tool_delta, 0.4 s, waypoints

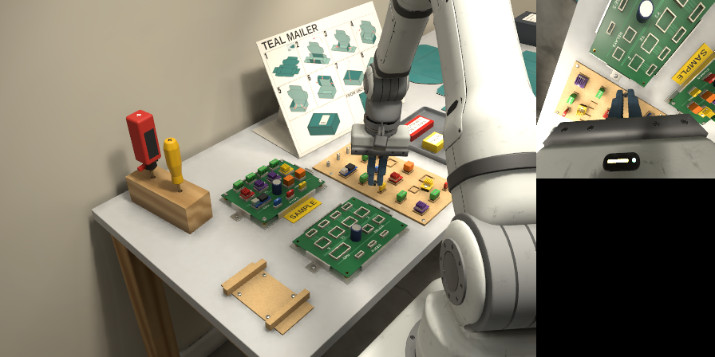R 199 647 868, 0 100 0, -99 0 12, 8. Base. Camera 715, -2 59 81, 100 4 0

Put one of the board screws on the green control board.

R570451515500500508492
